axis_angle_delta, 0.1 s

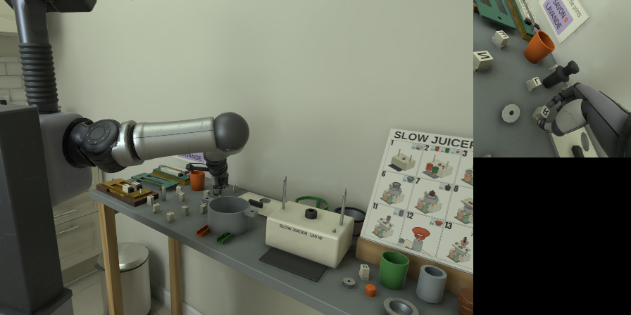R 479 -272 875, 0 0 -100, 99 11 0, 14, tips 13 21 104, 13 58 105, 5 37 62, -8 34 56. Base. Camera -548 -673 1331, 91 30 -28, 32 -95 2

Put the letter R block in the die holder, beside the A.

position: 0.0 0.0 -0.6; rotation: 0.57 -0.66 -0.48 0.1; gripper: 1.0; thumb: 0.0 0.3 0.0; index: 0.0 -0.3 0.0; middle: 0.0 0.0 0.0; ring: 0.0 0.0 0.0
base: 0.0 0.0 0.0
